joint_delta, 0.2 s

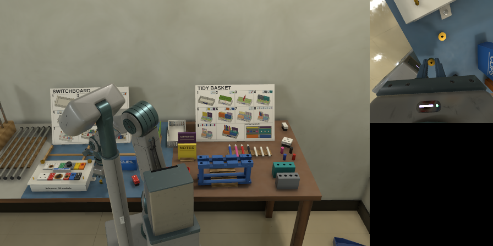R joints 20 -6 55 138 7 45 -25, 292 177 48, 0 0 -100, 82 -58 0, 17. Torso joints 319. Base. Camera -884 161 1064, 81 -24 -54, -30 -95 -2

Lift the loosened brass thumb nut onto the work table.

R513548535518446452661483 B500500500
